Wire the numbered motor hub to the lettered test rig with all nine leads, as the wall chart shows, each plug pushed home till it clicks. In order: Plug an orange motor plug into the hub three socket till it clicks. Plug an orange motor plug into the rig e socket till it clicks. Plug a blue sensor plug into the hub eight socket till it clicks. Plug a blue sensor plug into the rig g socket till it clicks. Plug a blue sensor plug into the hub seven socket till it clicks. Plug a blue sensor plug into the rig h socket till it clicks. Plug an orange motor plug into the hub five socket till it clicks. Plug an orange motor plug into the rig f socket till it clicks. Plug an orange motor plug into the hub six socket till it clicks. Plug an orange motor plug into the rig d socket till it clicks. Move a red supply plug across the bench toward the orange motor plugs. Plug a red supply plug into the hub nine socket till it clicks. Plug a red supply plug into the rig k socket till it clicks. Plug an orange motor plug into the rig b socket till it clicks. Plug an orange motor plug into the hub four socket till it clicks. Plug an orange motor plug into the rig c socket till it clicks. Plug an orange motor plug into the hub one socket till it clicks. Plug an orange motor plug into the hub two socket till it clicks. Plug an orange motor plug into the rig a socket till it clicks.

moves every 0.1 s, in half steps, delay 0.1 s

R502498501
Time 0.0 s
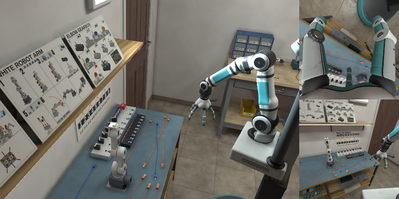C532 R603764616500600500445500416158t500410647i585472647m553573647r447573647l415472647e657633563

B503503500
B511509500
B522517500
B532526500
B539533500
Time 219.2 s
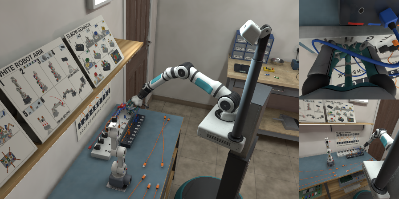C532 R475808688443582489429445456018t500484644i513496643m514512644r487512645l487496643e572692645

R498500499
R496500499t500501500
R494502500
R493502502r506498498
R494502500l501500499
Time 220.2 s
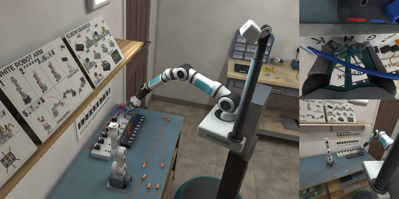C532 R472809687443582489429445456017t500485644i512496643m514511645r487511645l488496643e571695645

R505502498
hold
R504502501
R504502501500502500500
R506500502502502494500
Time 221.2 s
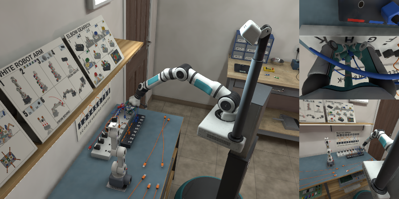C532 R473809688458591498419462455017t500485644i512496643m513512645r487511645l488496643e568694641

R504498501513506473500t500501500
R502498501515506473500
R501500503514504475500
R503502503510504480500r507497498l501500500
R505502504504504489500m493498498
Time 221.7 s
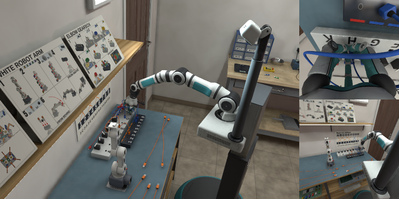C532 R474809689483598511411489456016t500486644i512496643m514511645r487511645l488496643e563701636

hold
R504502501t500501500m492498498
R504502501i499500499
R502502501
hold
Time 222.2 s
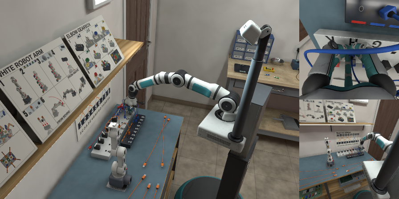C532 R474809689485598512410491457016t500486644i511496643m514511645r487510646l489496643e563702636

R501500498m492498497r507498497
hold
hold
hold
hold
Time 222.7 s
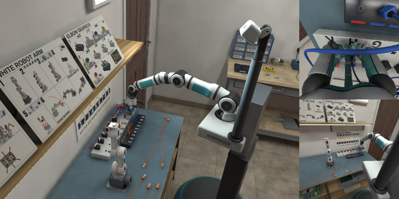C532 R474810689485598512410491457016t500486644i511496643m514511645r487510645l489496643e563702636

hold
hold
hold
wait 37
Rm494497497r506497497
Rt500499500i501500501m494498498r505499498l499500500
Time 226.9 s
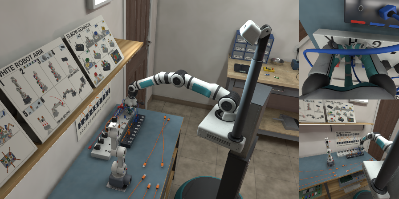C532 R474810689485598512410491457016t500486644i511496643m514510645r487510645l489496643e563702636

Rt500497501i504499502m497501500r503502500l496499502
Rt500494502i507498503m499504501r501505501l493498503
R504496501i507498503m499504501r501505501
R506498502t500493501i508498502m500507501r499508501l492498502
R507498503t500498501i503499501m498505501r501506501l497499501
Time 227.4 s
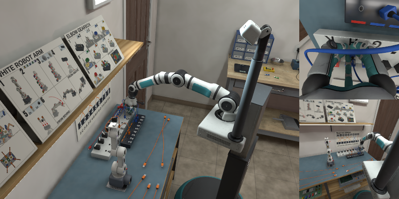C532 R474810689485598512410491457026t500479646i519494646m515514646r486516647l481494646e563702636

R507498503t500496501i504499501m499508501r499508501l495499501
R507498503t500499500i502499500m498507501r500505500l498499500
R507498503t500496500i505498500m500510500r498507499l495499500
R506498502t500494500i506498500m501510500r497507499l494498500
R497496497m502509499r497506499
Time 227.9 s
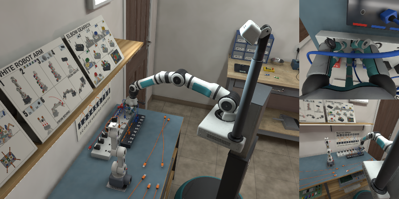C532 R475810690485598512410491457041t500473647i525492646m516525647r484525646l475492647e563701637

R487492490r498501500l497499500
R479488488m501500500r500497500
R480488486m501496501
R487490490m500495501
Rm500496500
